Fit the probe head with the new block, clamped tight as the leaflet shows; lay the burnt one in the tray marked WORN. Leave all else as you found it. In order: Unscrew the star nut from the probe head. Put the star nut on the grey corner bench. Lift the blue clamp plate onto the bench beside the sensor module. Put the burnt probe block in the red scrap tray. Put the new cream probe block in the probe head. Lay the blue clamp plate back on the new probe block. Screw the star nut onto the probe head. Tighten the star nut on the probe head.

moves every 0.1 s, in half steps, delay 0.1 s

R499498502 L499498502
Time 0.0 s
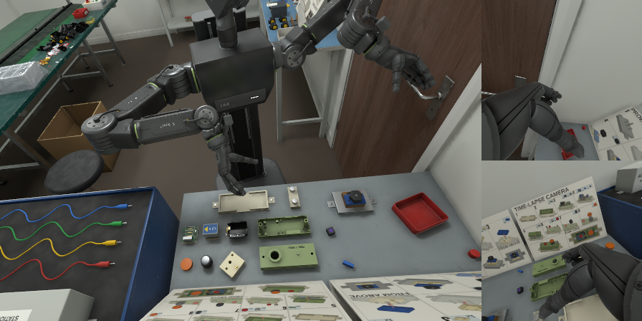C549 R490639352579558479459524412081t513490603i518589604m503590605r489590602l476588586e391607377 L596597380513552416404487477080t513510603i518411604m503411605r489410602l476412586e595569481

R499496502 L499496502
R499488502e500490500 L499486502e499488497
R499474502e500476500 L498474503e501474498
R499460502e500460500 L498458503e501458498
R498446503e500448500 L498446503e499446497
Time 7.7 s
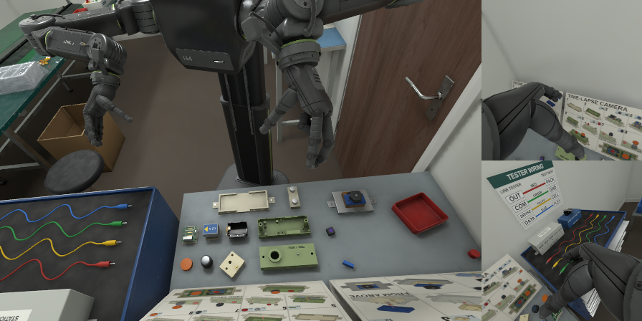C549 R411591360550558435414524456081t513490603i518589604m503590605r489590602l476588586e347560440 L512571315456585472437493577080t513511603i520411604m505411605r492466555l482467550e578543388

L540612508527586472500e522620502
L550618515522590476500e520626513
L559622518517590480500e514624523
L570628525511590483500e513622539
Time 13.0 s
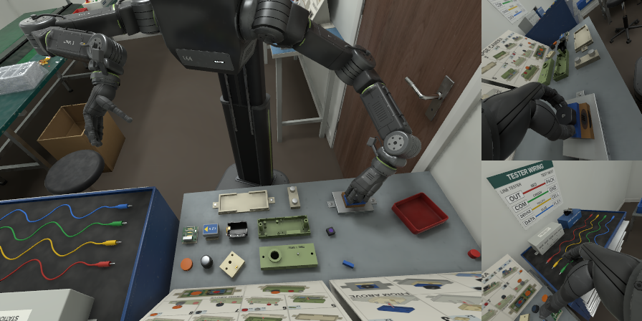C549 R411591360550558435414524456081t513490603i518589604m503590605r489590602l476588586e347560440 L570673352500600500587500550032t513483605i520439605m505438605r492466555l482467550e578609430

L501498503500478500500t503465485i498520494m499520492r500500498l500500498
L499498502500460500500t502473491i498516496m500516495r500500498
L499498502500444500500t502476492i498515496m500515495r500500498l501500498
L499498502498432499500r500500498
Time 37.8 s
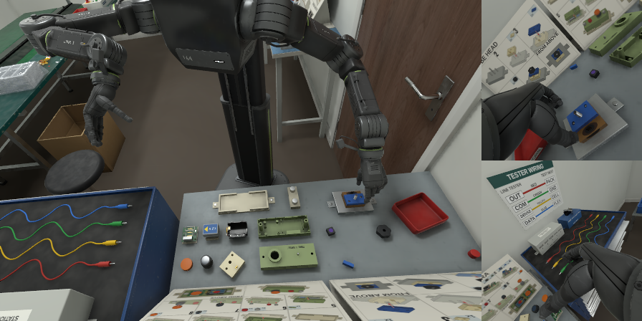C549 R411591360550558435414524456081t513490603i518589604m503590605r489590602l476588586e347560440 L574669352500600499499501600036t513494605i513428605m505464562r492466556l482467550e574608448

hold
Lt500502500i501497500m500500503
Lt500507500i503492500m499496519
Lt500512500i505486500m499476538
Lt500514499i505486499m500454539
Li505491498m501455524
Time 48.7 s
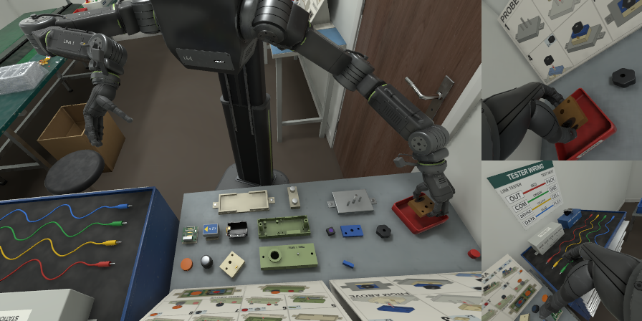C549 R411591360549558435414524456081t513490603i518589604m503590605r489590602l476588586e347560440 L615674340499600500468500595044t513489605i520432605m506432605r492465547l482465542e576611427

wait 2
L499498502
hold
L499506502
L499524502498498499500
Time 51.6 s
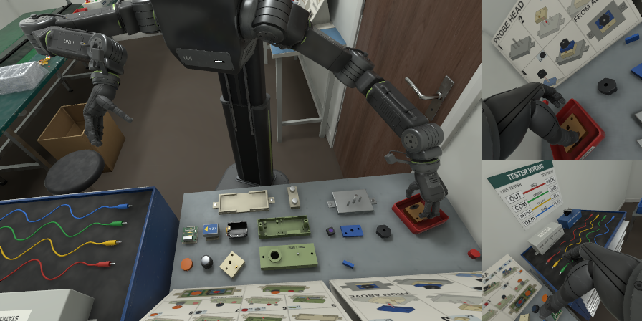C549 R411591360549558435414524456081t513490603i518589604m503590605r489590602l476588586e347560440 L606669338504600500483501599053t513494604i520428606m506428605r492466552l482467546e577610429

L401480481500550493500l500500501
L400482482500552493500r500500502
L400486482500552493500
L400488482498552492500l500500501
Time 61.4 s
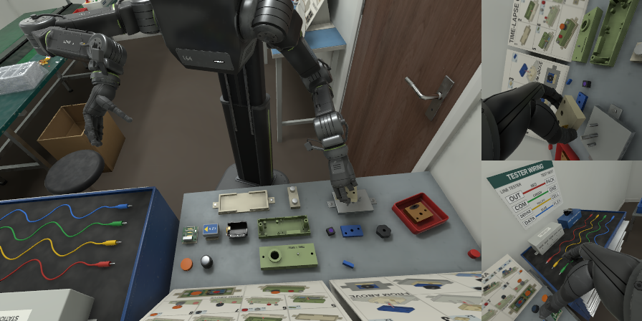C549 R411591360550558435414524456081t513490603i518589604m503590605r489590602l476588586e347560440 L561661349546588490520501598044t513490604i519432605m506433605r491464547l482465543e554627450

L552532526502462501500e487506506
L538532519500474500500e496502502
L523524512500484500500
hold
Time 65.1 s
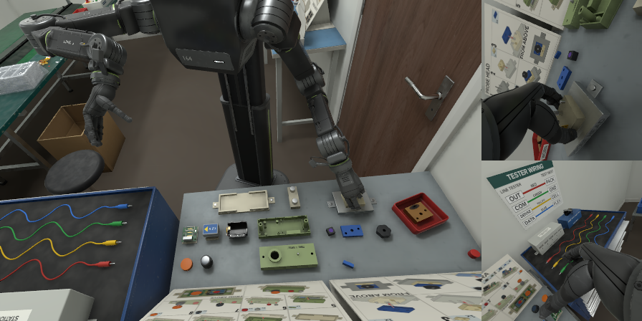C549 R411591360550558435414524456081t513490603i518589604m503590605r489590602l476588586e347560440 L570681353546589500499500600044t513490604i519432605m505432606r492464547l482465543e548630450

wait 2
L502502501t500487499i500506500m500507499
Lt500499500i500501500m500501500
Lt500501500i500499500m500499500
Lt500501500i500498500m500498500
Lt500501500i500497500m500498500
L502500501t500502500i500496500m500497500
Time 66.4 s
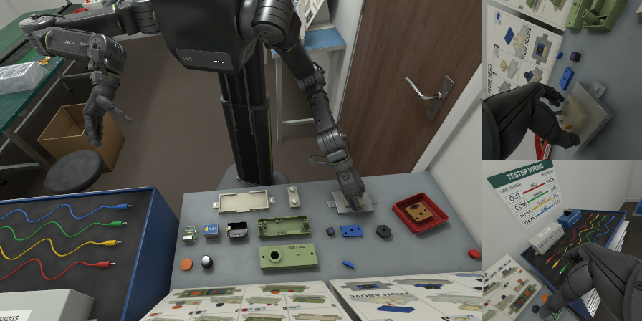C549 R411591360550558435414524456081t513490603i518589604m503590605r489590602l476588586e347560440 L570677354546589500499500600062t512498605i520422606m505424606r492465550l482467545e549629451

L497426463499502521500t500499500
L498444440500502533500l500500503
L498464423501504543500r500500501
L497488414501504548500r500500501
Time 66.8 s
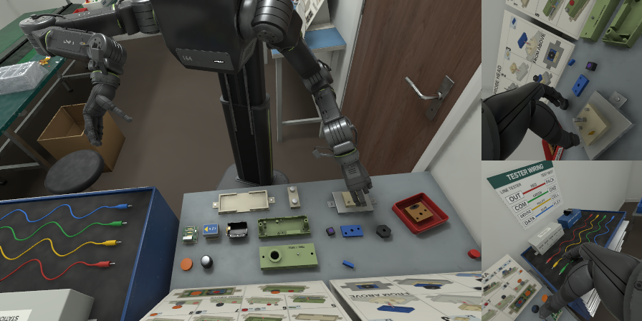C549 R410591360550558435414524456081t513490603i518589604m503590605r489590602l476588586e347560440 L569667349538592500500500600060t512497604i520424605m505424606r492466554l482467549e555627447

L496508412500504549500
L496532420499502547500
L499550431498502541500
L499556452498502529500
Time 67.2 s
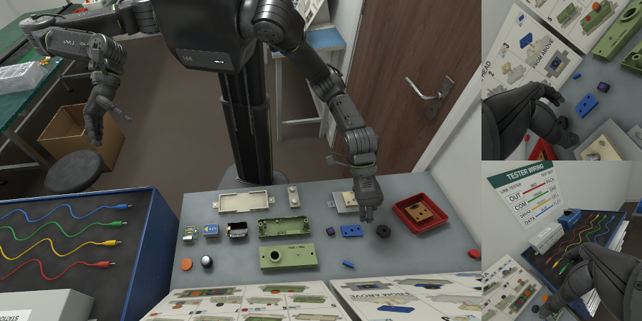C549 R411591360550558435414524456081t513490603i518589604m503590605r489590602l476588586e347560440 L568667336514599500502499600060t512497604i520424605m505424606r492466555l482467550e561626433

L499552471
L499536487
hold
L500506500499500502500
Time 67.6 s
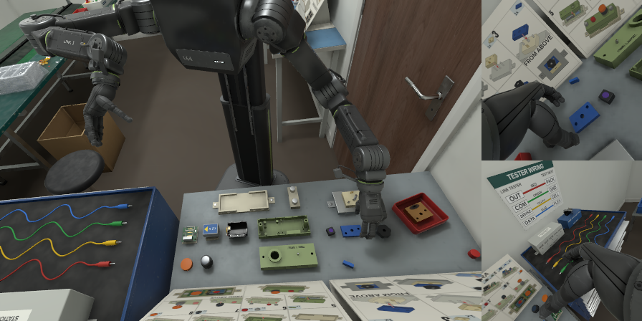C549 R411591360550558435414524456081t513490603i518589604m503590605r489590602l476588586e347560440 L567675329501600500503500600060t512497604i520424605m505424606r492466555l482467550e561627426

L499502502
hold
hold
hold
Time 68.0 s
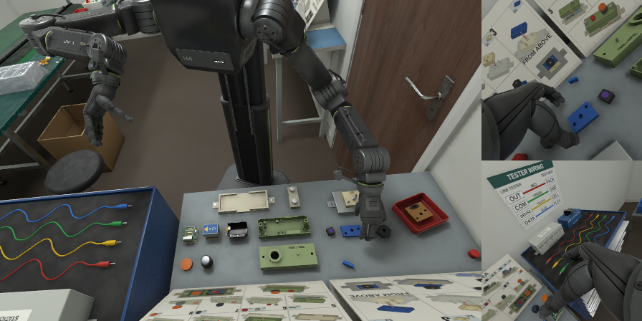C549 R411591360550558435414524456081t513490603i518589604m503590605r489590602l476588586e347560440 L567676329500600500503500600060t512497604i520424605m505424606r492466555l482467550e560627426

hold
L500516504500498500500t500495500i500504500m500505500
L500534504500496500500
L500548504i500504500
L500548504t500496500
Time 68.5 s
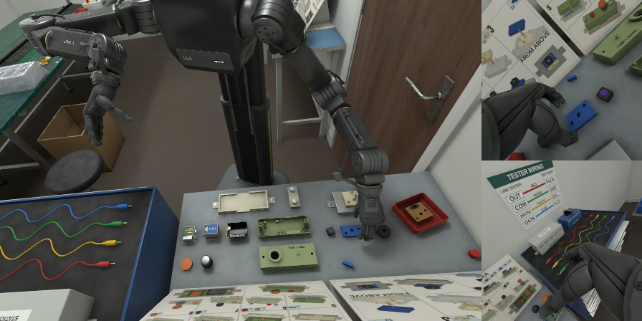C549 R411591360550558435414524456081t513490603i518589604m503590605r489590602l476588586e347560440 L567679329500600500502500600052t512493605i520428605m505428606r492466555l482467550e560628426

L501536503t501489499i500505500m500505499r500500498l500500499
Lt501500500i500501500m500501500r500500501l501500500
Lt500502500r500500501
Lm500498500r500500501l500500501
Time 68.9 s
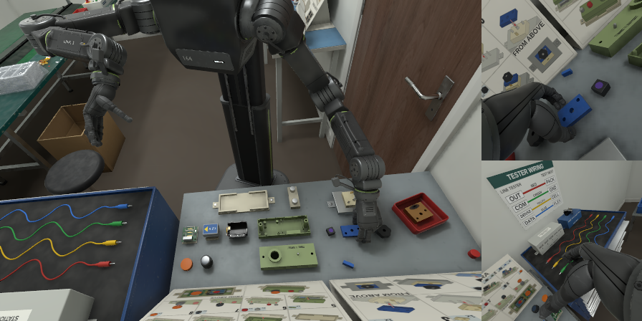C549 R411591360550558435414524456081t513490603i518589604m503590605r489590602l476588586e347560440 L567685329500600500501500600044t513488604i520431606m505431605r492466555l482467549e558629425

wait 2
Lt500497500i500502500m500503500
Lt500491500i500508500m500509500
Lt500488500i500512500m500512500
Lt500489500i500512500m500511500
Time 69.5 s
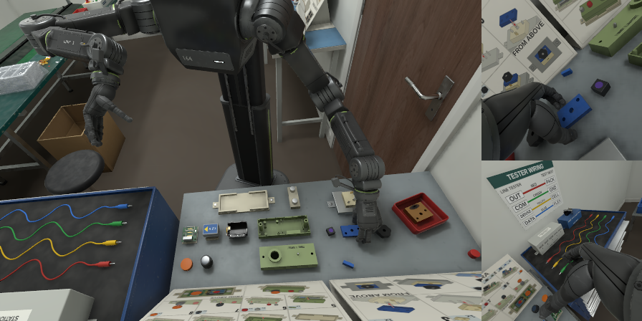C549 R411591360550558435414524456081t513490603i518589604m503590605r489590602l476588586e347560440 L567685329500600500501500600044t513489605i520432606m505433605r492466556l482467550e558629425

Lt500496499i500502499m500502499
Lt501491498i500503499m500503499r500500498l500500498
Lt501483495i499505498m500505497l501500498
Li499507499m500507498r500500497
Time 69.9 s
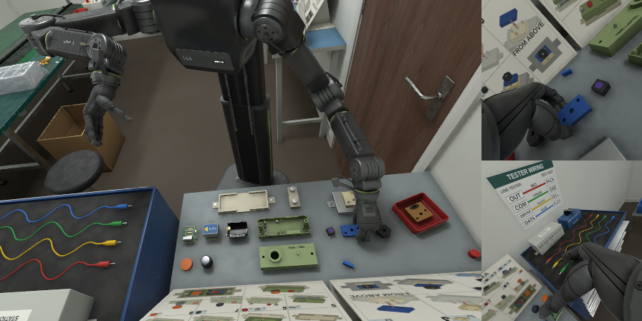C549 R411591360550558435414524456081t513490603i518589604m503590605r489590602l476588586e347560440 L567685329500600500501500600031t513483604i520439605m505439605r492466555l482467550e558629425

L499496502t501483496i499509498m500509497l501499498
L500482504i499510498r500500498
L501466506r500500498l500500498
L503438514r500500498l500500498
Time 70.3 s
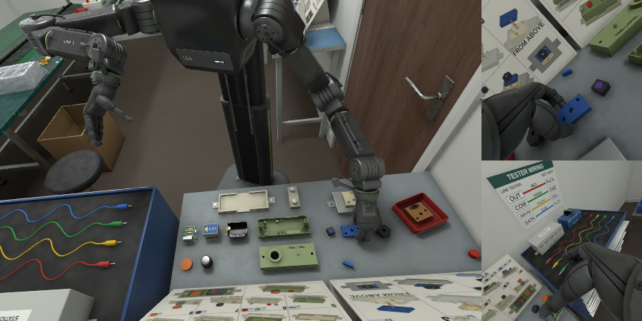C549 R411591360550558435414524456081t513490603i518589604m503590605r489590602l476588586e347560440 L567685329500600500501500600029t513481604i520439605m506439605r492466552l483466547e558629425

L508414529500498500500
L514402556r500500498l500500498
L524406583500498500500
L530432603500498500500
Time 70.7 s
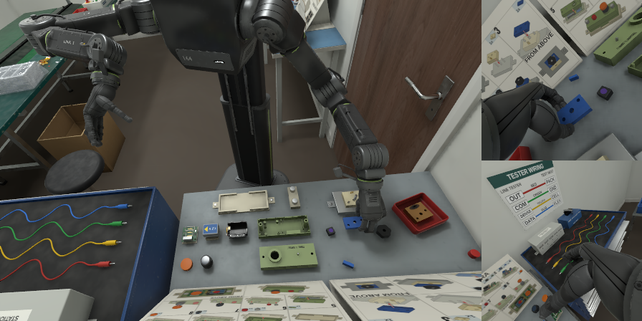C549 R411591360550558435414524456081t513490603i518589604m503590605r489590602l476588586e347560440 L568674332500600500500500600029t513481604i519439605m506439605r492466550l482466545e561626430

L531460609500496500500r500499498l500499498
L527492590
L519512564
L510516537
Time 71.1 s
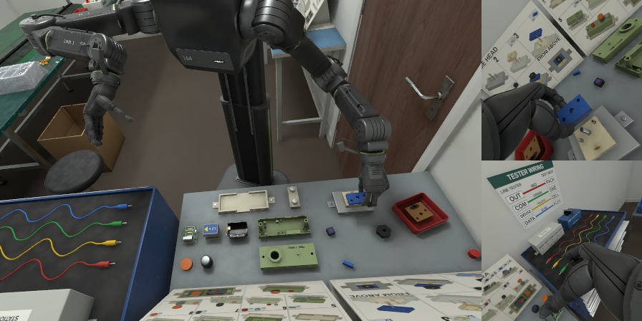C549 R411591360550558435414524456081t513490603i518589604m503590605r489590602l476588586e347560440 L573666348500600499498501600029t513481604i519439605m506439605r492466548l482466543e563622445

Lr499499499l500499500
hold
hold
hold
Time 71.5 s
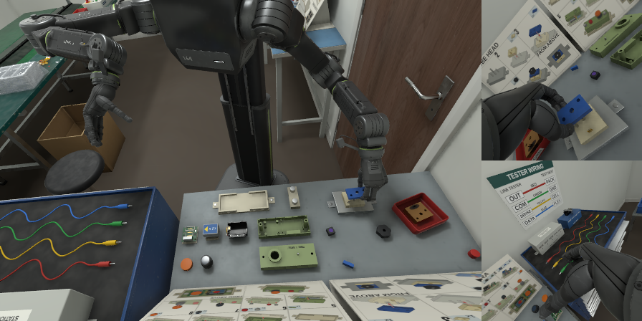C549 R411591360550558435414524456081t513490603i518589604m503590605r489590602l476588586e347560440 L574668352500600499498501600029t513481604i519439605m506439605r491465547l482465543e562622448

hold
L501500503
L503502502500500504500
L503506502500500507500
L503510502
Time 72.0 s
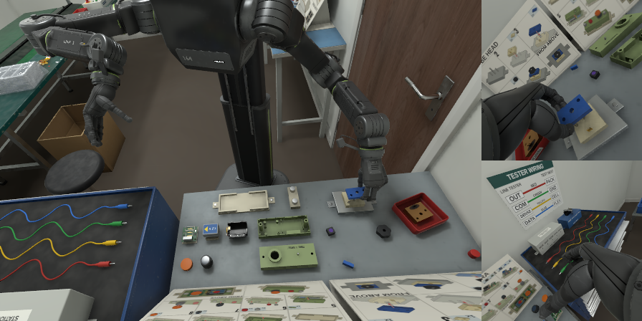C549 R411591360550558435414524456081t513490603i518589604m503590605r489590602l476588586e347560440 L574668352499600500498500600029t513481604i519439605m506439605r491465547l482465543e562622448

L503512502
L501512503
L501512503
L499512502
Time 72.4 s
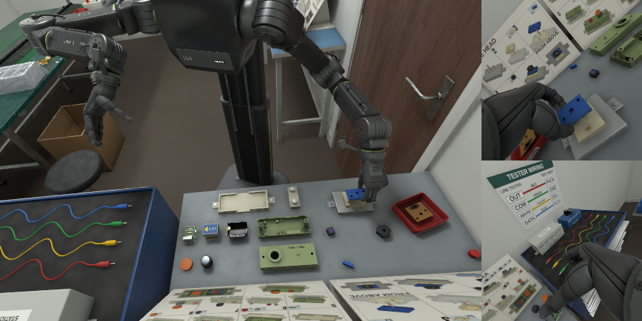C549 R411591360550558435414524456081t513490603i518589604m503590605r489590602l476588586e347560440 L575670352497600500498500600029t513481604i519439605m506439605r491465547l482465543e562622448

L499514502
L499514502
L501514503
L501514503
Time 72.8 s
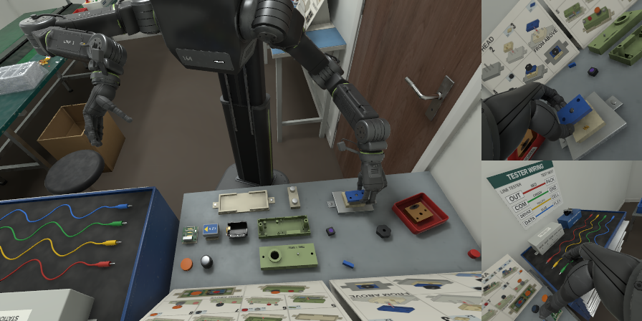C549 R411591360550558435414524456081t513490603i518589604m503590605r489590602l476588586e347560440 L575673352497600500498500600029t513481604i519439605m506439605r491465547l482465543e561622447

L499514502
L499514502
L501514503
L501514503
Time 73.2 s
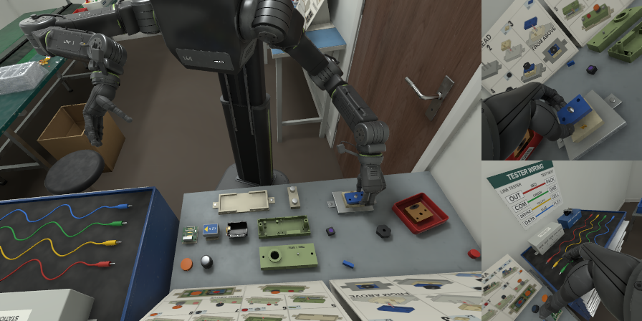C549 R411591360550558435414524456081t513490603i518589604m503590605r489590602l476588586e347560440 L574675352497600500498500600029t513481604i519439605m506439605r491465547l482465543e561623447

L501514503
L501512503
hold
hold
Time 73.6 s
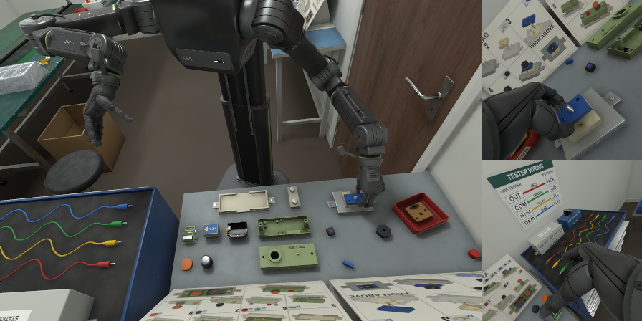C549 R411591360550558435414524456081t513490603i518589604m503590605r489590602l476588586e347560440 L575677352497600500498500600029t513481604i519439605m506439605r491465547l482465543e560623447

hold
L501502503t501488498i500506499m499506499
Lt500497500i500502500m500502500
L499504502t500501500i500499500m500499500
Lt500501500i500499500m500499500
Lt500502500i500498500m500498500
L501502503t500503500i500498500m500498500
L501490503t500508500i500494500m500494500r500500501l500500501
L501474503t500511500i500493500m500493500r500500503l500502502
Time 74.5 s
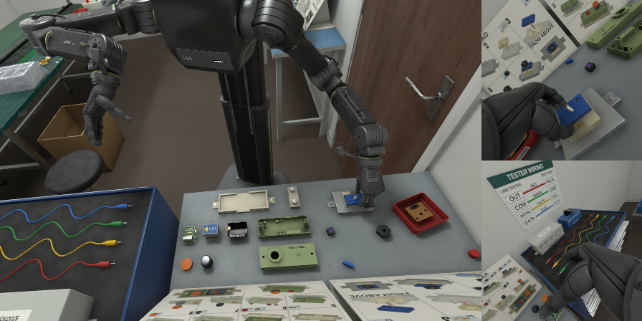C549 R411591360550558435414524456081t513490603i518589604m503590605r489590602l476588586e347560440 L574678352497600500498500600033t513482604i520437605m505437605r491465547l482465543e560623447

L500450500t500510500i500495500m500495500r500501503l501502505
L504434493t500504500r500501505l500501503e513490499
L515434465t500500501
L529448431499498497500t500499500r500500503l501501502
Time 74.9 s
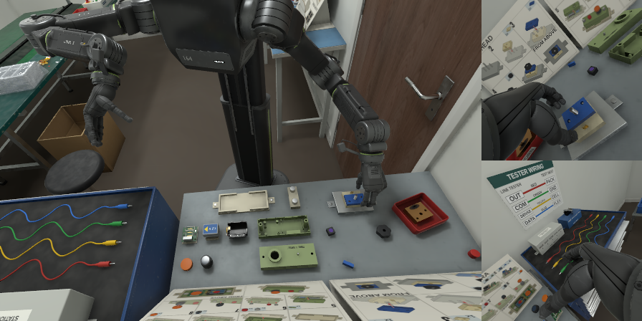C549 R411591360550558435414524456081t513490603i518589604m503590605r489590602l476588586e347560440 L575672352497600500498500600049t513493604i520431605m506431605r491465551l482467547e562622447

L543472402t500499500l501501503
L548498389500496496500t500499500r500500502
L546524397
L538540413500496496500
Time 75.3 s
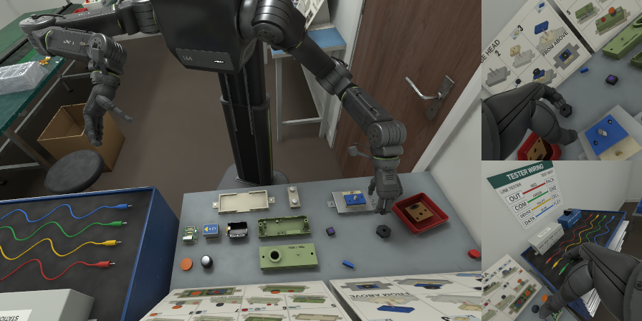C549 R411591360550558435414524456081t513490603i518589604m503590605r489590602l476588586e347560440 L580667339498600500497500600048t513491604i520431605m506431605r491466554l482467549e566621435

L527546441r500500501
L516544467498498496500
L508530486
L502518497
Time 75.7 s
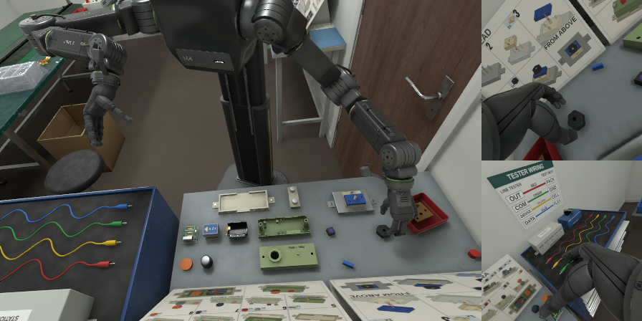C549 R411591360549558435414524456081t513490603i518589604m503590605r489590602l476588586e347560440 L585673327499600501496499600048t513491605i520431605m506431605r491466555l482467550e567622422

hold
hold
hold
hold
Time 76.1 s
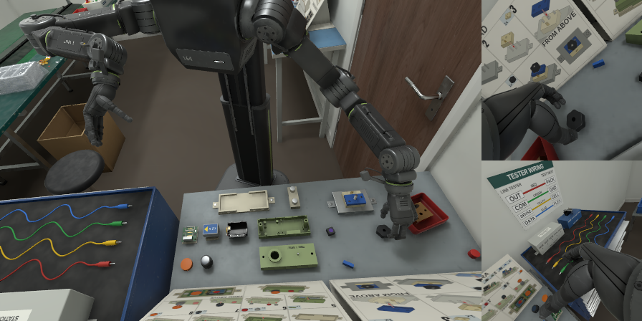C549 R411591360550558435414524456081t513490603i518589604m503590605r489590602l476588586e347560440 L585676327500600500496500600048t513491605i520431605m506431605r491466555l482467550e566622421

L498514503500496500500
L496530502500494500500
L496544502500494500500
L499548502
